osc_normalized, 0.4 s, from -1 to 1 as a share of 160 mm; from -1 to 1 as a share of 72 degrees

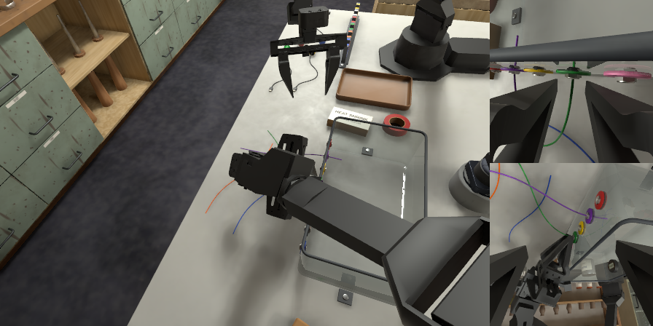R 363 -97 156, -16 64 -75, -98 -21 3, 66. L 340 60 55, -45 -49 -74, 8 81 -58, 21. Camera 360 410 561, 19 -58 -79, -98 -21 -8

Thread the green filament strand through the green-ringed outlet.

[0.000, 0.000, 0.000, 0.000, 0.000, 0.000, -1.00, 0.047, -0.019, -0.014, 0.000, -0.002, -0.003, 0.37]
